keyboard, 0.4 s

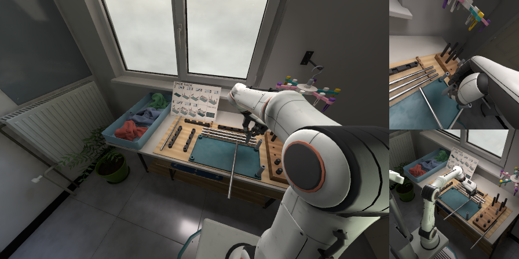R 317 516 530, 1 100 0, 99 -1 16, 11, tips 21 50 176, 34 82 178, 9 82 178, -15 60 80, -31 60 72. Base. Camera 731, 0 68 73, 100 0 0

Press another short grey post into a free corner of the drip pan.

> a114 f8 s14 e6 x11
